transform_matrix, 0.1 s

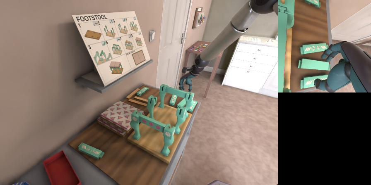R 491 -366 165, -19 12 -97, 69 -69 -22, 53, tips 15 12 124, 24 81 125, 6 81 125, -10 40 66, -21 39 60. Base. Camera 506 487 659, 30 -78 -55, -93 -36 1
matrix: 0.700 0.688 -0.194 0.491 0.713 -0.691 0.122 -0.366 -0.050 -0.224 -0.973 0.165; gripper: 0.053; thumb: 0.015 0.012 0.124; index: 0.024 0.081 0.125; middle: 0.006 0.081 0.125; ring: -0.010 0.040 0.066; little: -0.021 0.039 0.060
base: 0.000 0.000 0.000

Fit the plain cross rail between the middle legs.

matrix: 0.553 0.825 -0.120 0.487 0.833 -0.545 0.094 -0.392 0.012 -0.152 -0.988 0.112; little: -0.022 0.040 0.060
